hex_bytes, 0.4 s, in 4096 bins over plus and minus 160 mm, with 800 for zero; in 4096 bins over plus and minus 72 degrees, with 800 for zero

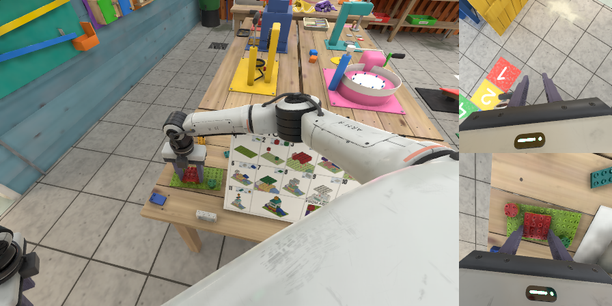R -142 590 375, -1 100 1, 99 1 -10, 63. L -457 525 19, -34 92 -20, -52 0 86, 37. Base. Head -29 50. Camera 614, 0 77 64, 100 0 0

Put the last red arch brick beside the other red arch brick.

8097CB73180080080064D800800800800800800B58800800800800800
